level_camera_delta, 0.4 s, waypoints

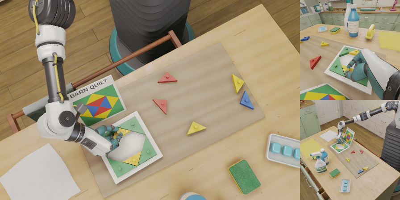R -105 923 123, 51 78 37, 57 1 -82, 4, tips 15 29 124, 17 52 125, 7 44 68, -10 42 60, -21 40 54. Base. Camera 1850, 0 97 25, 100 0 0

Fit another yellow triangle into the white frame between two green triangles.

R500500500500500500502t500498500i500502500m500500500r500500500l500500499 B500500500
